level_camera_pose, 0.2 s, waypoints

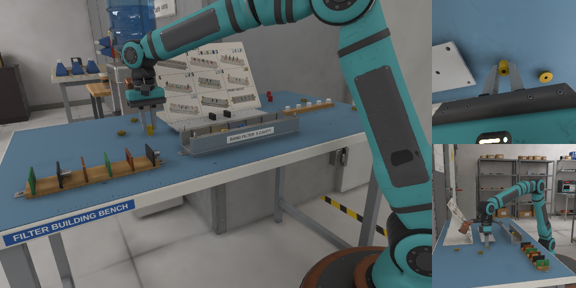R -225 267 881, 0 100 0, -88 0 -48, 18. Camera 295, -1 36 93, 100 4 0
R444567470500600500412500452018

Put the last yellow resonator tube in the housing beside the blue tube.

R444565470500600500412500452000
